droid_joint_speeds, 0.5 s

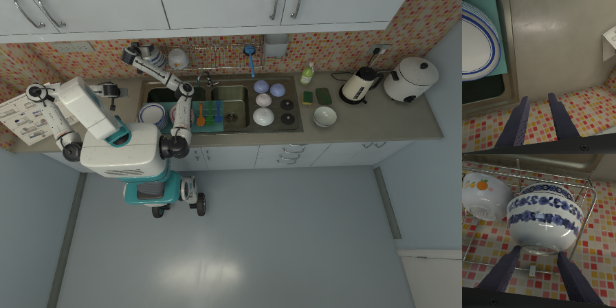R joints 91 7 -58 80 31 -94 55, 677 -25 427, 84 -1 -54, 2 100 0, 69. L joints 118 32 -106 121 76 -95 91, 483 178 259, 53 31 -79, -17 95 26, 36. Torso joints 371. Base. Camera -401 -489 1350, 39 0 -92, -4 -100 -2

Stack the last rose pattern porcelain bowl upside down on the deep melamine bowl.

[-0.01, -0.09, -0.01, -0.37, -0.05, 0.28, -0.12, 0.54, 0.00, 0.00, 0.00, -0.01, 0.01, 0.00, -0.01, 0.72, -0.003, 0.000, 0.000, 0.000]
